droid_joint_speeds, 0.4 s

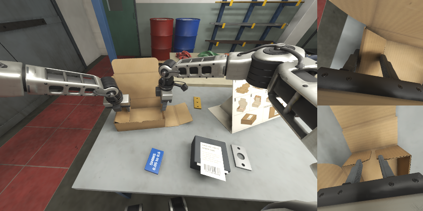R joints 94 22 -108 78 -85 70 -34, 525 -93 83, 7 5 -100, -100 3 -7, 41. L joints 100 24 -124 88 -100 52 -112, 547 128 56, 34 0 -94, -3 -100 -1, 52. Torso joints 399. Base. Head -8 44. Camera 119 -11 476, 71 -10 -69, -14 -99 0

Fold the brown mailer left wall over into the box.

[0.00, 0.00, 0.00, 0.01, 0.00, 0.00, 0.01, 0.62, -0.16, 0.12, 0.02, 0.10, -0.45, -0.07, 0.24, 0.62, 0.000, 0.000, 0.000, 0.000, 0.00, 0.00]
